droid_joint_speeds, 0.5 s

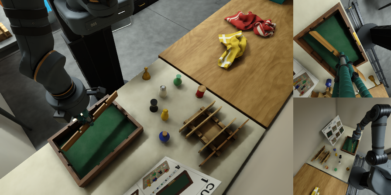R joints -4 52 40 118 -6 26 16, 437 -238 111, 0 0 -100, -95 -32 0, 10. Torso joints 813. Base. Camera 780 -206 672, -45 30 -84, 59 80 -3

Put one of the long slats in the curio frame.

[0.05, 0.08, 0.15, -0.05, 0.02, -0.11, 0.19, 1.00, 0.000, 0.000, 0.000, 0.000]
